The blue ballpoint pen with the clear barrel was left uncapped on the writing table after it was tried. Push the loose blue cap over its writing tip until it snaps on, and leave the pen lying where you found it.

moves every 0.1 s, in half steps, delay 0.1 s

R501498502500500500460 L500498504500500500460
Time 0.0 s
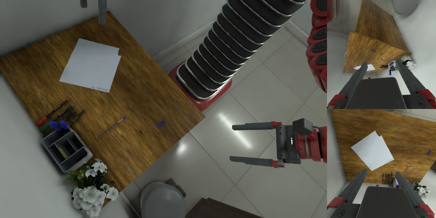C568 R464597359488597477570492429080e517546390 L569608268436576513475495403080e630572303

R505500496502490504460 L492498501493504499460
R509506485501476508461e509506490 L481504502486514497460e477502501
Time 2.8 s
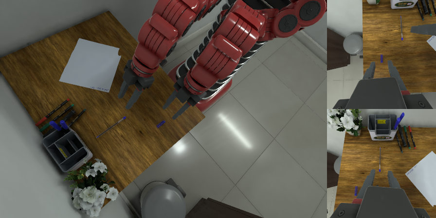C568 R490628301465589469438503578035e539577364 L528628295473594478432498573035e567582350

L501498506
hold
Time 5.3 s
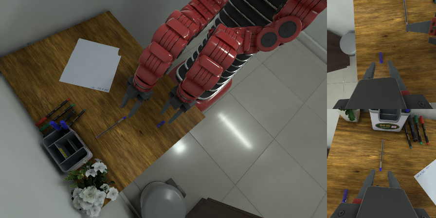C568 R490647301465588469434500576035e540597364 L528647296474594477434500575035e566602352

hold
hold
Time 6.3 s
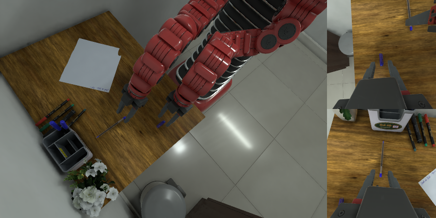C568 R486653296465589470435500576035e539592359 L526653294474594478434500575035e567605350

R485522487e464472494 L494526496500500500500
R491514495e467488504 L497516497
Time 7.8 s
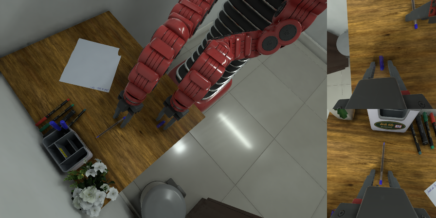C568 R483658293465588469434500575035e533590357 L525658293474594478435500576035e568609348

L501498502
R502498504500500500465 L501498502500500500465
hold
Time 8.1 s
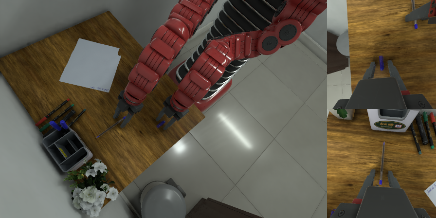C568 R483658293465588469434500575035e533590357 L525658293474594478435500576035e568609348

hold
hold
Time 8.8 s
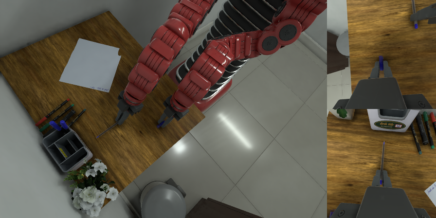C568 R483658293465588469434500575006e533590357 L525658293474594478435500576011e568609348

R507470516506474499500 L499466498498526496500
R505472517509462500500 L498468496498538495500
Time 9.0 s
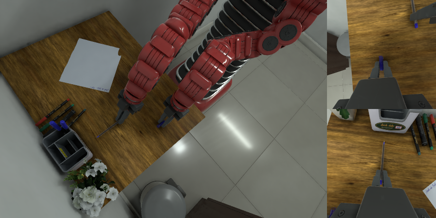C568 R484656294466589469432500573006e533593359 L525657293474594479437500577011e568607347

R509478520510454498500 L499474494498546495500
R509480525510452498500 L499478494498548495500
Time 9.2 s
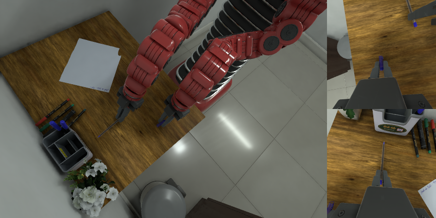C568 R484653295468589468426498567006e532594360 L525654293474594480444502583011e568605345

R510482528510450498500 L499480494498548496500
R512482527508450499500 L497482493498550496500
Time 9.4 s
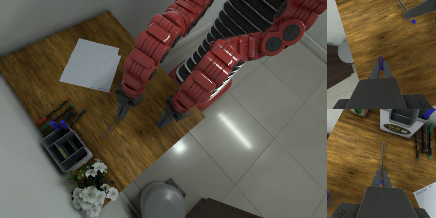C568 R485652297473590466418496556006e530595363 L525652292473595483456503590011e569604342

R513484529506450499500 L496484491499550498500
R514488531504450500500 L498486490499550498500
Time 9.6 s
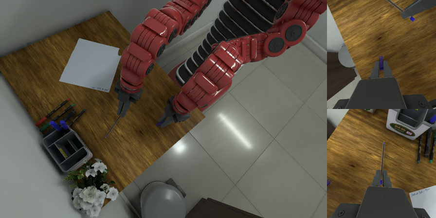C568 R486651299478591465410495544006e528595365 L524651291472595487469504595011e570602338

R514490533504450500500 L498488490497548499500
R513492534503448501500 L498490490498548501500
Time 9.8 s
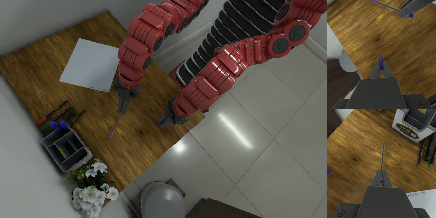C568 R487650301482591463405495532006e525596368 L524650290472595491483505598011e572600334

R515492535503448501500 L496492491496550502500
R514492533501448502500 L496492491497550503500
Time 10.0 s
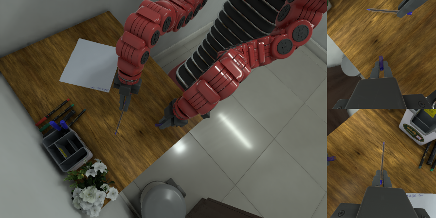C568 R488649305489592462401494514006e522598372 L523650289471596495500506600011e575598327

R516494532498450501500 L494494492497550503500
R516496532498450501500 L493496494497548503500e530474443
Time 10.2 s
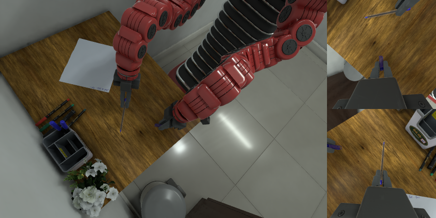C568 R489649307493592461400493500006e521599374 L523649288470595498515507599011e577597323

R517496530496450502500 L493494494495548504500e534462439
R516496528495450502500 L495496498496548506500e532464443
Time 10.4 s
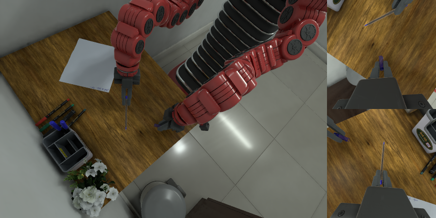C568 R490648309497591460401492490006e520600376 L522649288469595501525507597011e578596320

R518498525493450503500 L495496498497548508500
R517498523493450503500 L494496501497548508500e520466452
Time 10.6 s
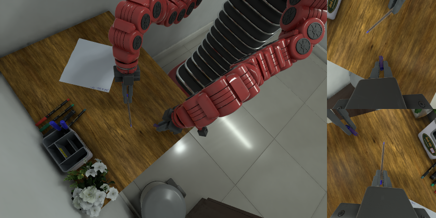C568 R492648312503591458404491473006e517601379 L521649287469595505541509591011e582591314

R516498517491450504500 L492496501495548509500e516464456
R515498513491452504500 L491496504495548509500e508468464
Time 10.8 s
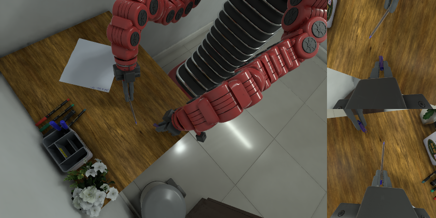C568 R493648313507590457408490463006e516601380 L521649287468594508550510586011e582590312

R515498509489458505500 L493496505495542509500
R513496505490464502500 L494498507497536508500
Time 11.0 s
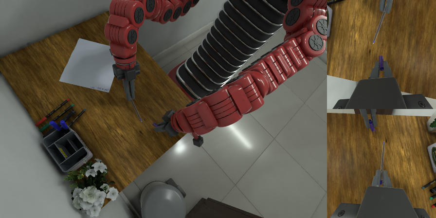C568 R494649314512589456414487451006e514602382 L520649287467594511561513578011e584587309

R513496501492472501500 L493498510496528506500
R512496497494480501500 L491496510497520503500
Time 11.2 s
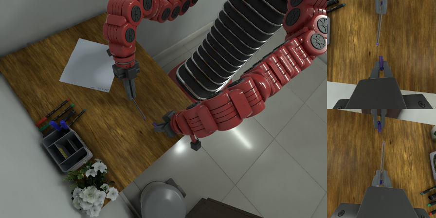C568 R495649315517588455421485440006e512602383 L520649287466593514571515569011e584586307

L495496509
hold
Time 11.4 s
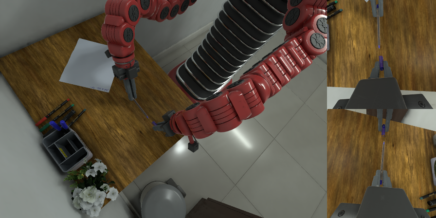C568 R496648315519587455424484437006e512601384 L519649288466593515574517566011e583586307

hold
hold
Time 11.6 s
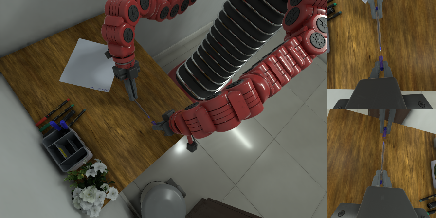C568 R497648314520587455426483435006e512602384 L519649288466593515575517564011e583586307

hold
L501498502
hold
R499498498
hold
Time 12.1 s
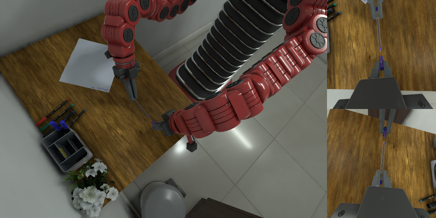C568 R496648314520587455426483435006e512602384 L519649288466593515575517564011e583586307

hold
hold
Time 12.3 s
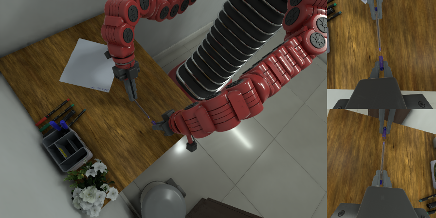C568 R496648314520587454426483435006e512601383 L519649288466593515575517564011e583586307

L494498507497510499500
L485498511497518497500
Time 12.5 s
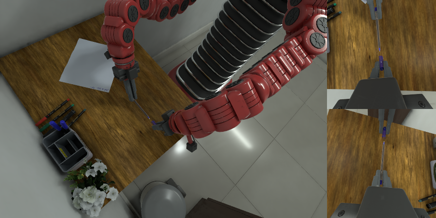C568 R496648314520587454426483435006e512601383 L519649288466593515575517564011e583586307

L479496516494526496500
L478496519496526495500
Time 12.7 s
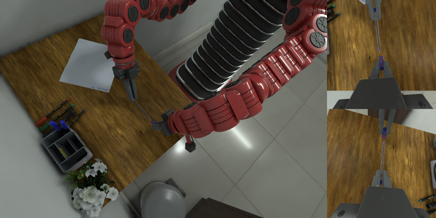C568 R496648314520587454426483435006e512601383 L518649289467593516577517561011e581585306

L480496520497518497500
L482494514
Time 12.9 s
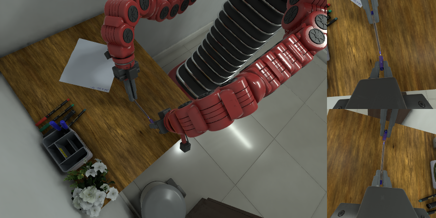C568 R496649314520587455426483435006e512601383 L515649291470594518583516553011e577581306

L488494512
L493496510
